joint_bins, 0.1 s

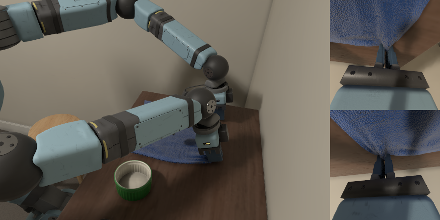R joints 82 -23 -90 30 -113 73 -126, 734 213 21, 34 2 -94, -5 100 0, 6. L joints 98 46 -115 78 93 -62 35, 727 408 18, 20 0 -98, -5 100 -1, 7. Torso joints 218. Camera 708 -281 510, -19 79 -58, 97 26 3

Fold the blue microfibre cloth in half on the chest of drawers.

128 128 128 128 128 128 128 18 128 128 128 128 128 128 128 18 128
